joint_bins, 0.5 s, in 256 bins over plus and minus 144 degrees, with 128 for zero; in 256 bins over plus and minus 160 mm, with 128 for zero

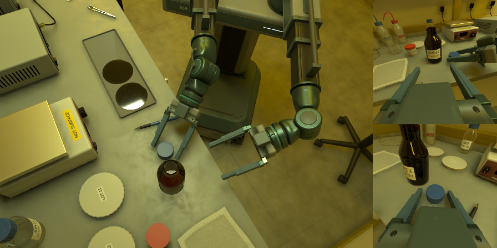R joints -15 42 67 -40 -39 48, 745 -83 20, 85 -19 -49, -22 -97 -1, 66. L joints 8 57 118 70 -65 -81, 749 66 63, 54 -78 -31, -82 -57 0, 80. Torso joints 548. Camera 1004 25 743, -43 -9 -90, -28 96 4

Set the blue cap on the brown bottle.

128 128 128 128 128 128 83 128 128 128 128 128 128 255 128
